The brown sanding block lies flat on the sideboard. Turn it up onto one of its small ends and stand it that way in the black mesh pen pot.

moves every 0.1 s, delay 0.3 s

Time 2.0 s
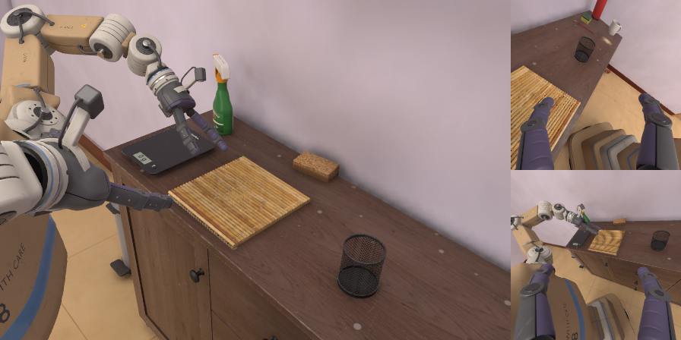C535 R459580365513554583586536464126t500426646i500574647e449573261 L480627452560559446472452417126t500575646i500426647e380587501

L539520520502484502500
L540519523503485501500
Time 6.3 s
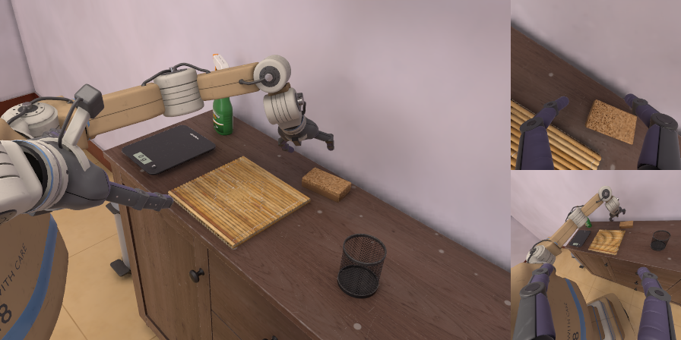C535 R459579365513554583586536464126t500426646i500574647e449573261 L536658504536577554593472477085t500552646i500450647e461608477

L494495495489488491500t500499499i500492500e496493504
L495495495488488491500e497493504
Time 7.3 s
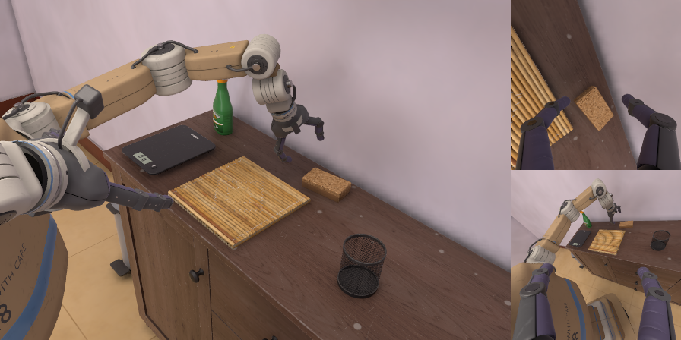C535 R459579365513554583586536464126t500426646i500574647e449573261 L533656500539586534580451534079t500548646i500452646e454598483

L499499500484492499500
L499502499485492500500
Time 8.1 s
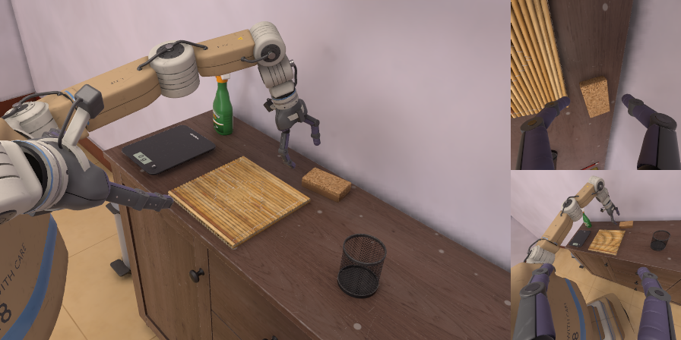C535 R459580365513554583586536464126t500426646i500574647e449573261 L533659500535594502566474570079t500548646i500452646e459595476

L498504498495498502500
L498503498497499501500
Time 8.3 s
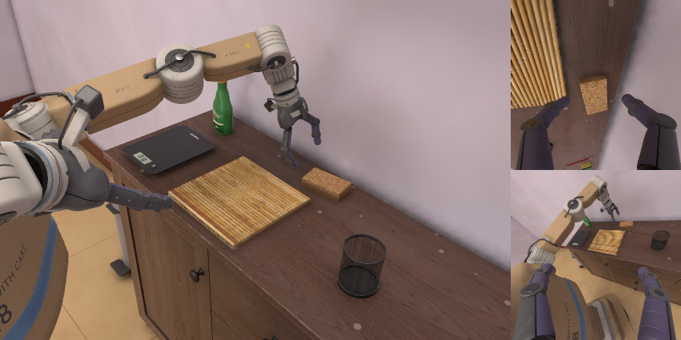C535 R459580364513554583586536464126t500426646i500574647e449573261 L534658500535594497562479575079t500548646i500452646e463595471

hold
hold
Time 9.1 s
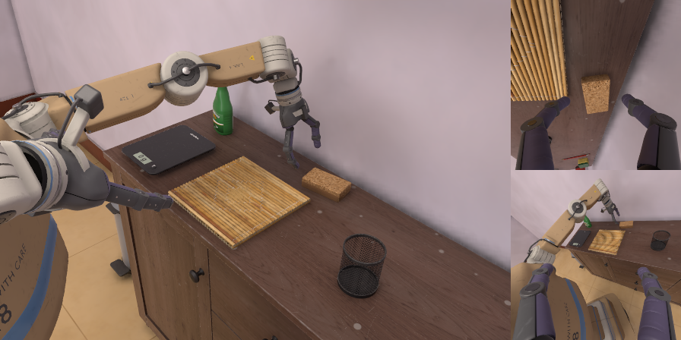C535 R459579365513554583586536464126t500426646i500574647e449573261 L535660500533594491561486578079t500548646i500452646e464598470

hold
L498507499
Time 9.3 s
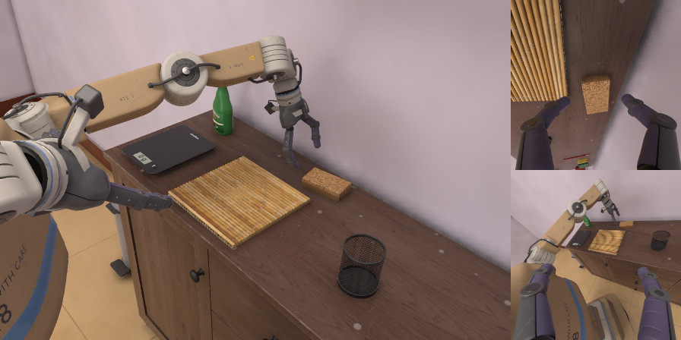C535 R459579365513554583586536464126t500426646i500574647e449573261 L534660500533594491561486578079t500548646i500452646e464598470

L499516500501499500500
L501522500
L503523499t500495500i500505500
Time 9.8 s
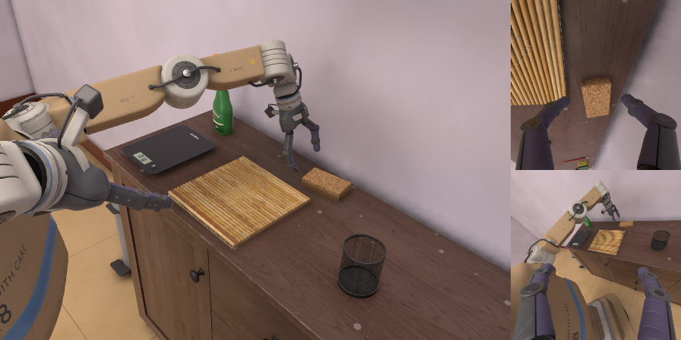C535 R459579365513554583586536464126t500426646i500574647e449573261 L535664500533594492560486579079t500548646i500452646e464600470

L501513498t500491500i500514499
L500508498t500501500i500499500
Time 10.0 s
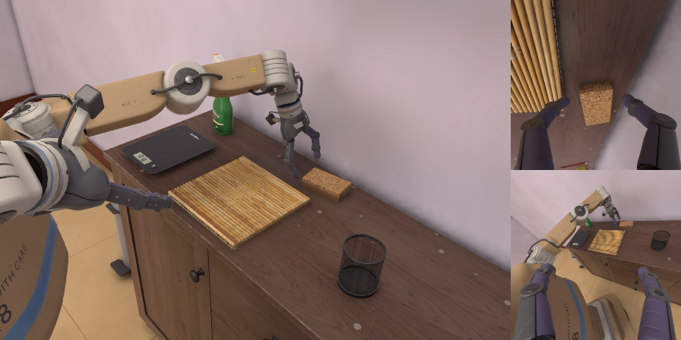C535 R459579365513554583586536464126t500426646i500574647e449573261 L536669500532594492560486579077t500547646i500453646e465604470

L499503498
Lt500504500i500494500
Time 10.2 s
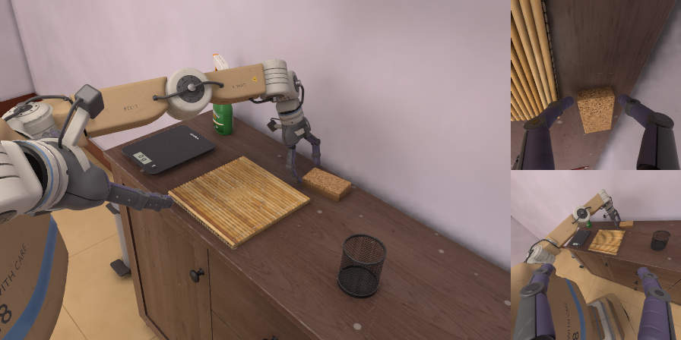C535 R459579365513554583586536464126t500426646i500574647e449573261 L537674501532594492560486579067t500542646i500459647e465607470

Li500497500
Lt500495500i500505500
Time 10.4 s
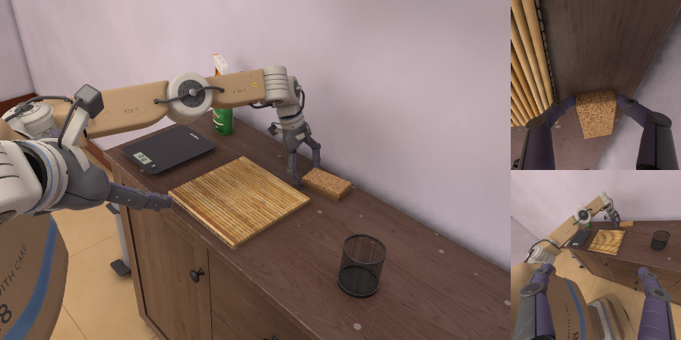C535 R459579365513554583586536464126t500426646i500574647e449573261 L537676500532594492560486579061t500540646i500462646e465609469

Lt500495500i500505500
Lt500495500i500505500
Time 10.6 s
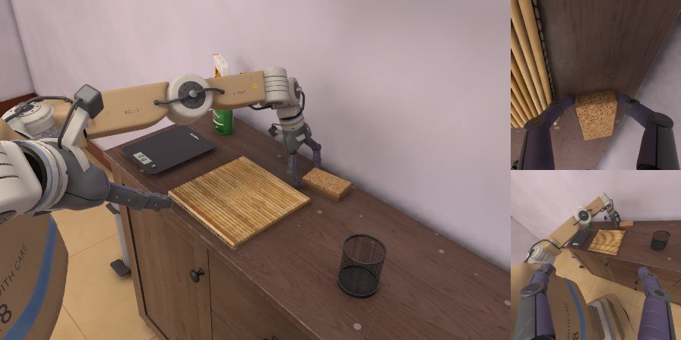C535 R459579365513554583586536464126t500426646i500574647e449573261 L537677500533594492560486579068t500543646i500458646e465609469

Lt500495500i500505500
Lt500495499i500508499
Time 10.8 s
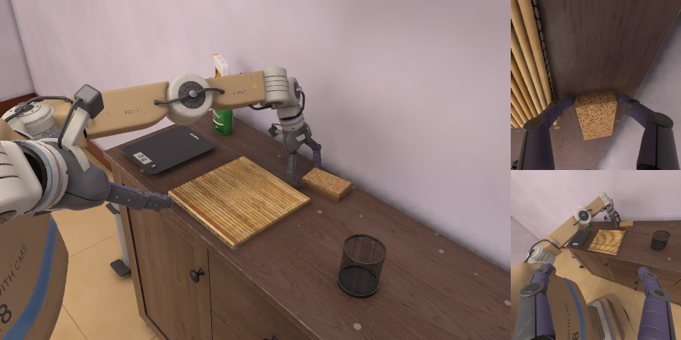C535 R459579365513554583586536464126t500426646i500574647e449573261 L537677500533594492560486579064t500541646i500460646e465609469

Lt500485497i500524495
Lt500475494i500537489
Lt500473493i500539487
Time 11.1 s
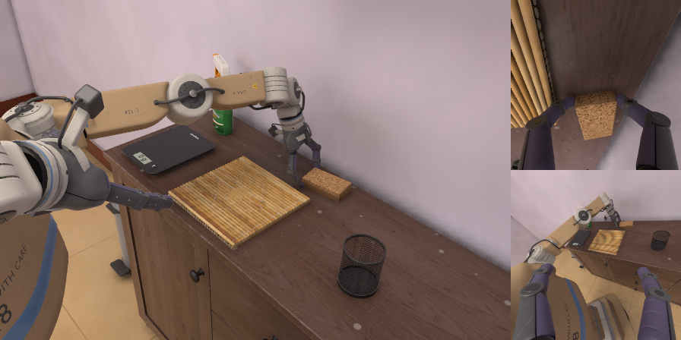C535 R459579365513554583586536464126t500426646i500574647e449573261 L537677500533594492560486579060t500538646i500462647e465609469

Lt500471492i500540486
hold
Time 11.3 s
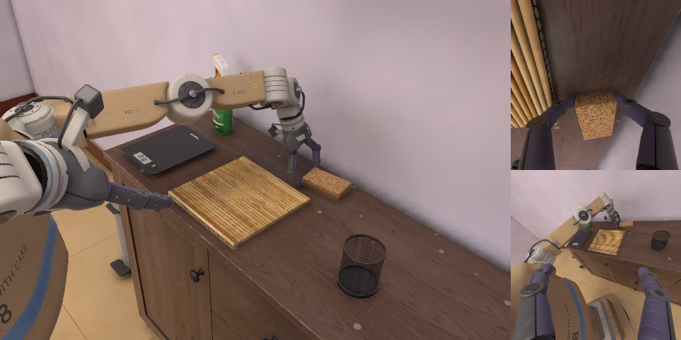C535 R459579365513554583586536464126t500426646i500574647e449573261 L537677500533594492560486579057t500537646i500463646e465609469

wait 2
L501488493
L504477487502501500500
L506473483507504500500e505480489
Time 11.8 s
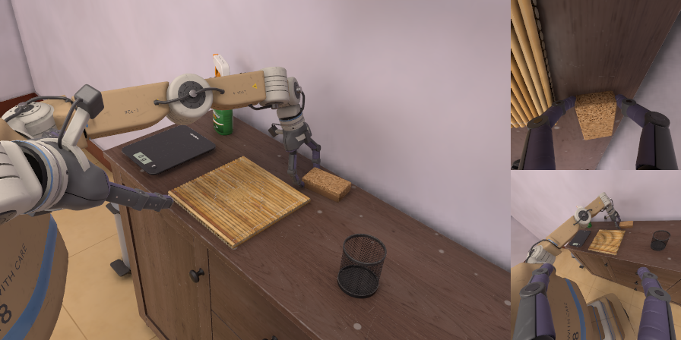C535 R459579365513554583586536464126t500426646i500574647e449573261 L537677500533594492560486579056t500536646i500464646e465609469

L508475482511507500500e507485482
L509478482514510499500e511491478
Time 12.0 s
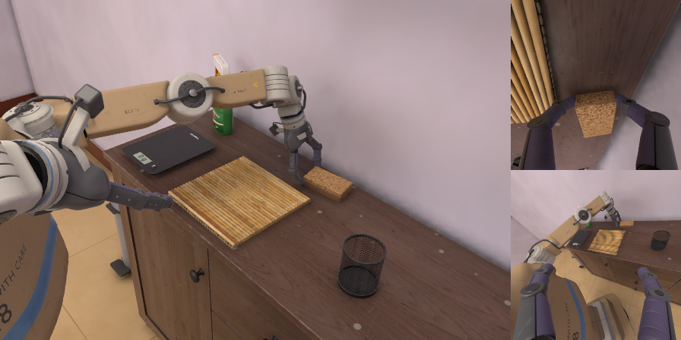C535 R459579365513554583586536464126t500426646i500574647e449573261 L539674499533594492560486579056t500536646i500464646e466608469

L508482483516510499500e509493477
L506484484515509499500e506493480
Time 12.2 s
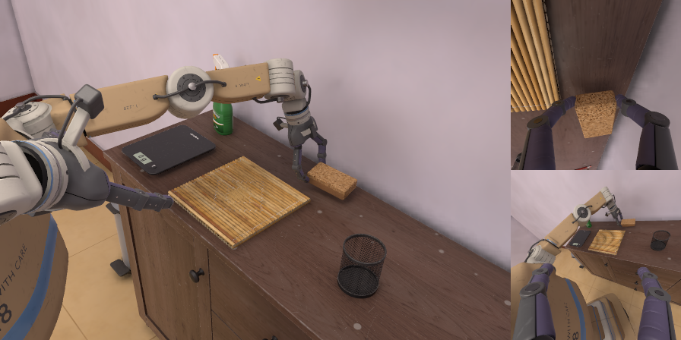C535 R459579364513554583586536464126t500426646i500574647e449573261 L541668496533594497563481575056t500536646i500464646e466604467

L505485484515510500500e505492483
L504485483515510500500e501488492
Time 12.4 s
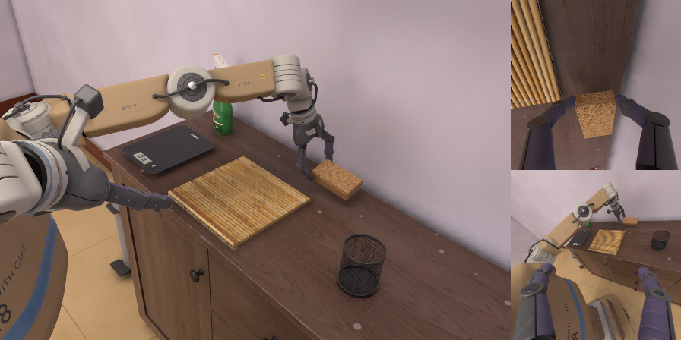C535 R459579364513554583586536464126t500426646i500574647e449573261 L543664493533594505568473568056t500536646i500464646e468601462

L504485482515510499500
L505483481516510499500
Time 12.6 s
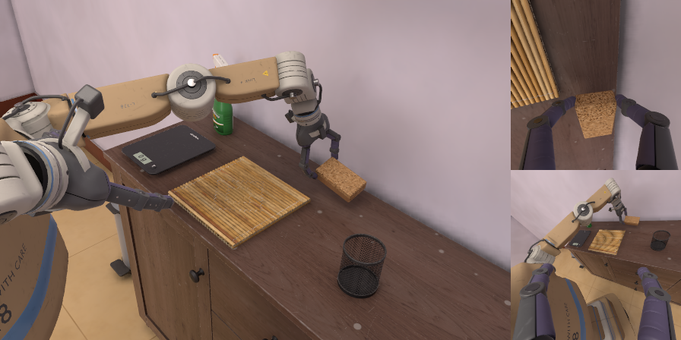C535 R459579365513554583586536464126t500426646i500574647e449573261 L545661490534593513573465559056t500536646i500464646e470599458

L507481480516510499500
L508481477515510498500
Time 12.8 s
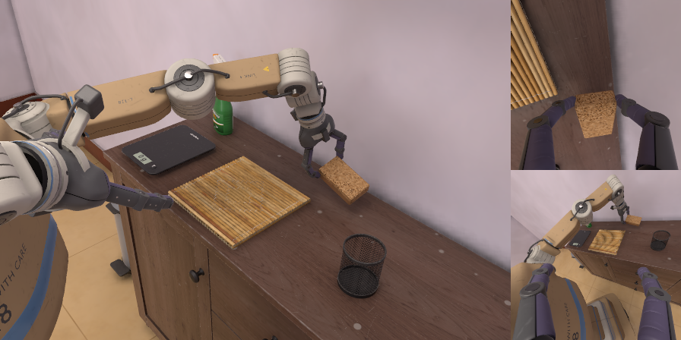C535 R459580364513554583586536464126t500426646i500574647e449573261 L547658486536591520577459549056t500536646i500464646e470597456

L508480475514511498500
L508479474514511498500
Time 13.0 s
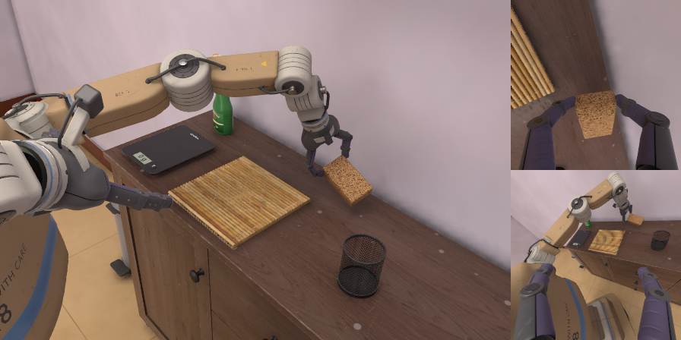C535 R459579365513554583586536464126t500426646i500574647e449573261 L549655482538588528580453537056t500536646i500464646e468593458

L509477470515510498500
L509476466515510497500
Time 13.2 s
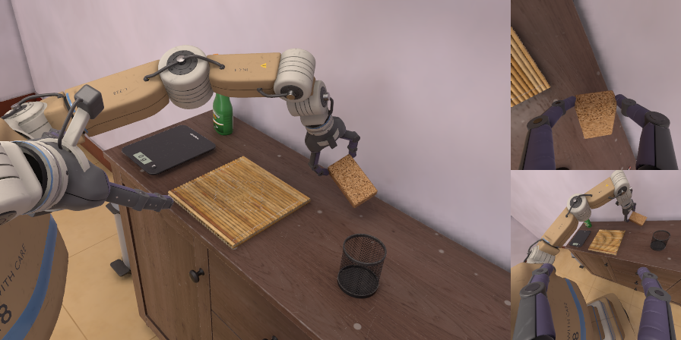C535 R459579364513554583586536464126t500426646i500574647e449573261 L551651477542584535582448526056t500536646i500464646e468590456

L509475463515510497500
L508475461514510498500
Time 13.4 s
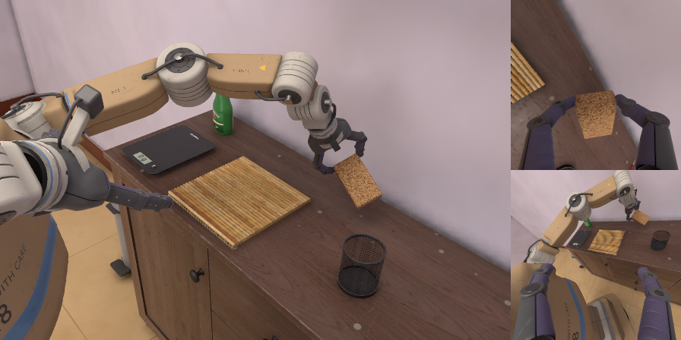C535 R459579364513554583586536464126t500426646i500574647e449573261 L554646472546579540583445513056t500536646i500464646e468588453

L507474457515510498500
L505475456515510498500
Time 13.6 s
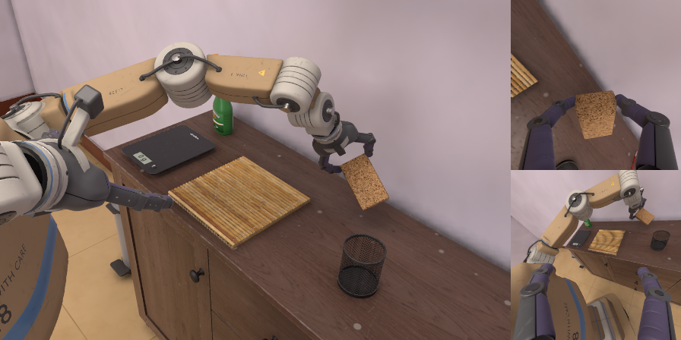C535 R459579364513554583586536464126t500426646i500574647e449573261 L556641465551573545582443501056t500536646i500464646e469586448

L502477454515509499500
L499480456516508500500
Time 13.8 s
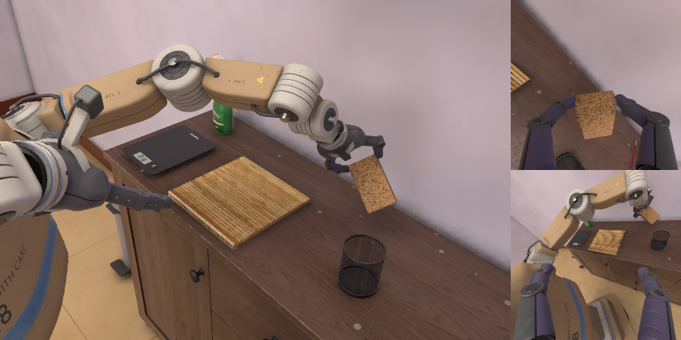C535 R459579364513554583586536464126t500426646i500574647e449573261 L559636456555568548581442488056t500536646i500464646e469584441

L497483459516507501500
L495487464516507502500
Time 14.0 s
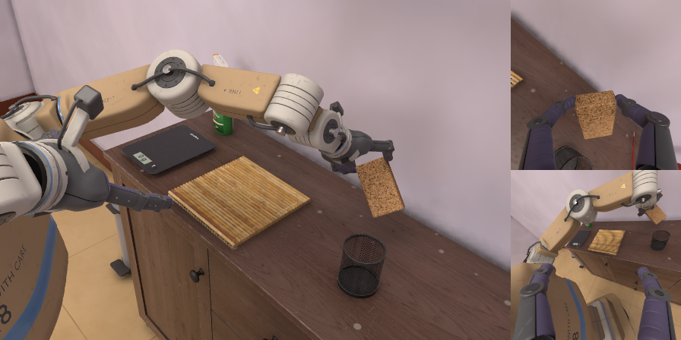C535 R459579364513554583586536464126t500426646i500574647e449573261 L560630446560561551579444475056t500536646i500464646e469583433

L493491470515506503500
L494495485509503502500
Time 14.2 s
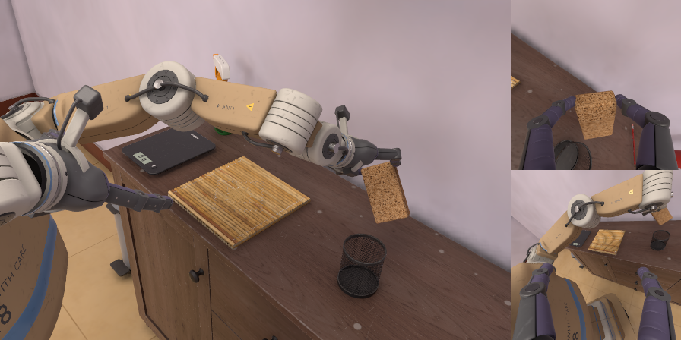C535 R459579364513554583586536464126t500426646i500574647e449573261 L560626437563555555577448464056t500536646i500464646e469584423

L496498496e500513492
Le503506504
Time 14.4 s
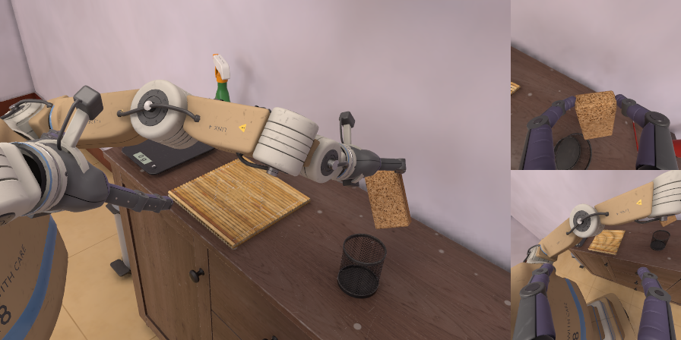C535 R459579364513554584586536464126t500426646i500574647e449573261 L560624429565550558576454454056t500536646i500464646e467587413

hold
Le504500509
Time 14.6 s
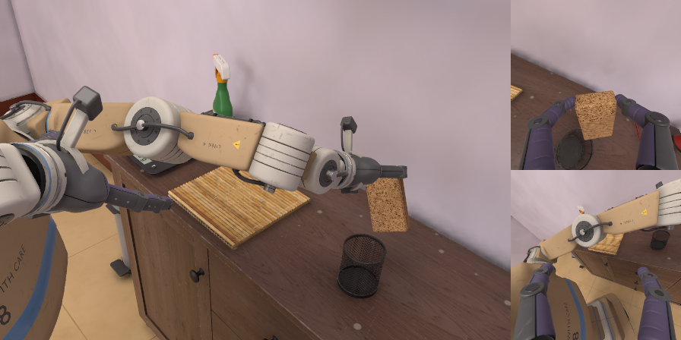C535 R459579364513553584586536464126t500426646i500574647e449573261 L559623425565547559576458450056t500536646i500464646e466590406

L497499501e506500513
Le505501514
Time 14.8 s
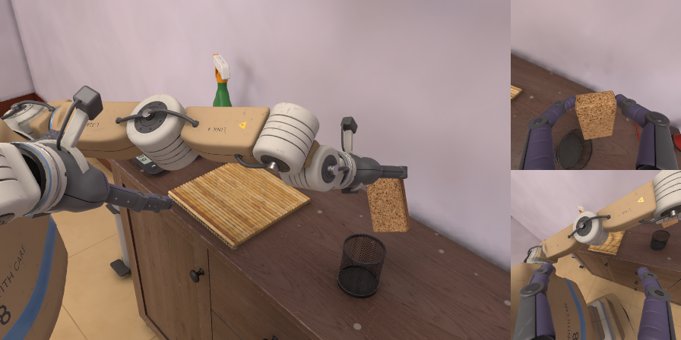C535 R459579364513553584586536464126t500426646i500574647e449573261 L559623426565548559576458451056t500536646i500464646e466591407

Le505503513
Le506505514
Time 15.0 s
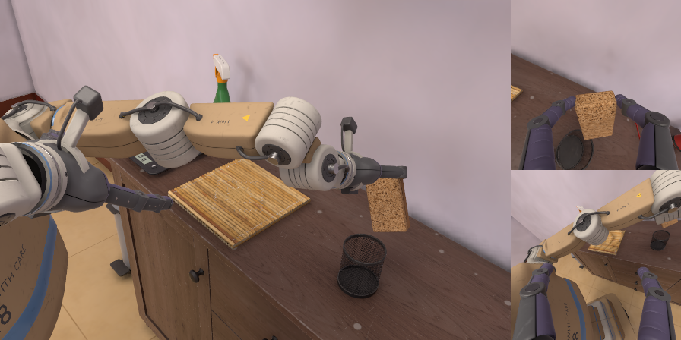C535 R459579364513553584586536464126t500426646i500574647e449573261 L559623426565548560576458451056t500536646i500464646e467591409

Le506507514
Le506510516
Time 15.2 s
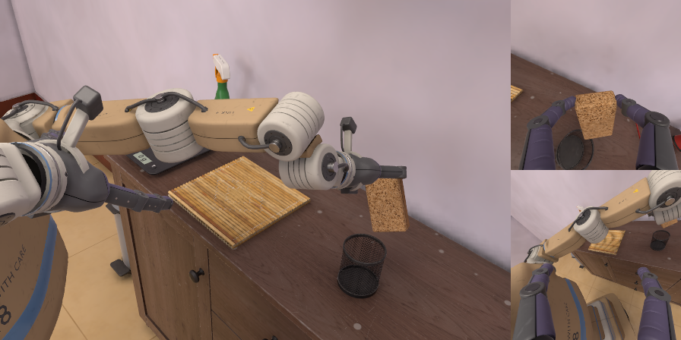C535 R459579364513553584586536464126t500426646i500574647e449573261 L559623426565548559576458451056t500536646i500464646e468591412

Le506512515
Le506515515
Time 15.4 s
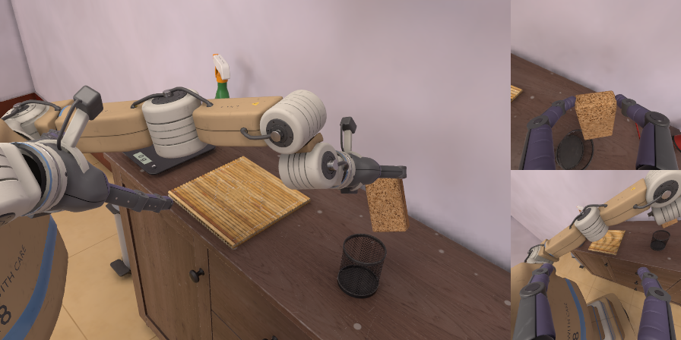C535 R459579364513553584586536464126t500426646i500574647e449573261 L559623426565548559576458451056t500536646i500464646e469591415

Le506518514
Le505521514
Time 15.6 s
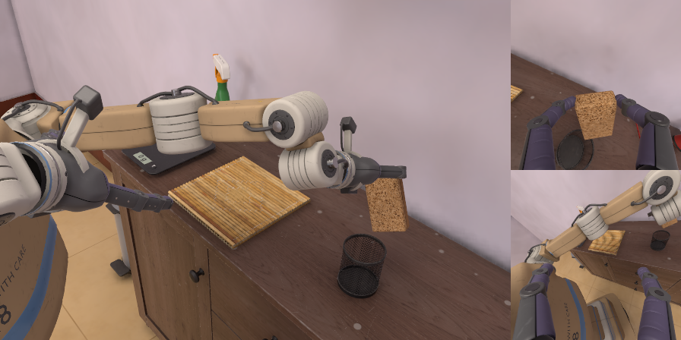C535 R459579364513553584586536464126t500426646i500574647e449573261 L559623426565548559576458451056t500536646i500464646e471593419

L497499500501501500500e504521512
L495497492507502502500e501514499
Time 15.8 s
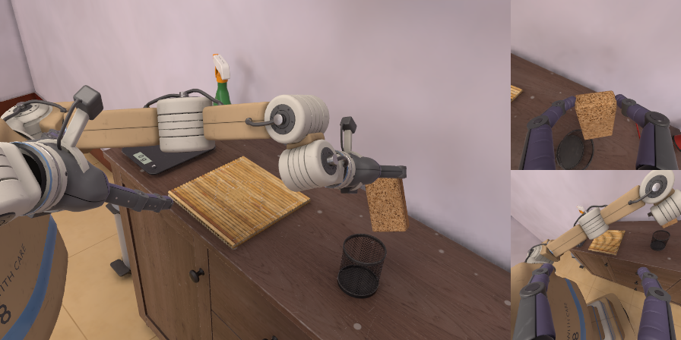C535 R459579364513553584586536464126t500426646i500574647e449573261 L559623426565548559576457451056t500536646i500464646e472596422

L493496483513504504500
L492496480516506505500
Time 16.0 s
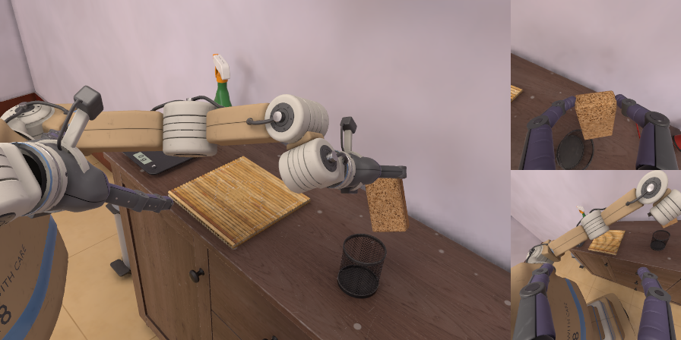C535 R459579364513553584586536464126t500426646i500574647e449573261 L559623426565548559576458451056t500536646i500464646e473600425

L491498483516506506500
L491500486516505506500
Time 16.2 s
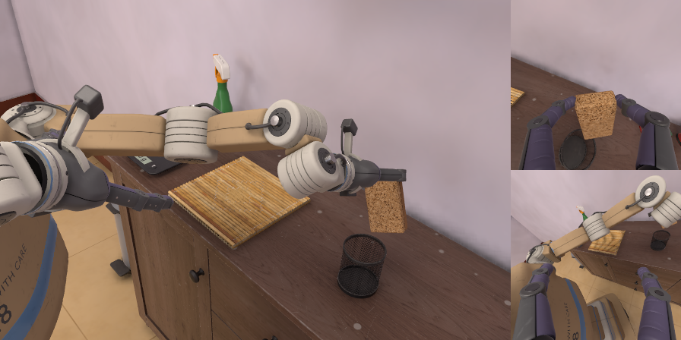C535 R459580364513554583586536464126t500426646i500574647e449573261 L558623424565545561576463447056t500536646i500464646e473604425

L492501488515505507500
L492502490513505506500
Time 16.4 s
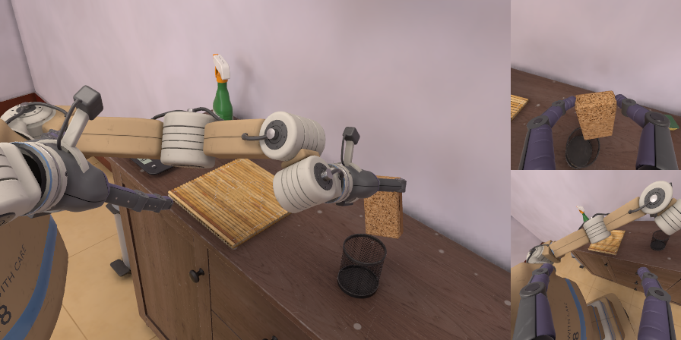C535 R459579364513553584586536464126t500426646i500574647e449573261 L557622420566540563575473439056t500536646i500464646e473604421

L492504491511504506500
L492507493507502504500
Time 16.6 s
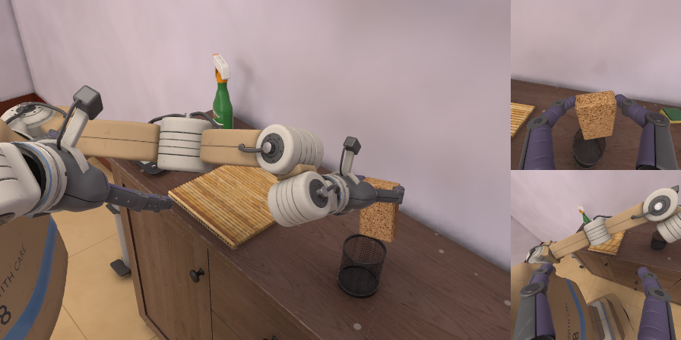C535 R459579364513554584586536464126t500426646i500574647e449573261 L556622417567536565573484434056t500536646i500464646e472604418

L493509495503501502500e500509498
L495507497
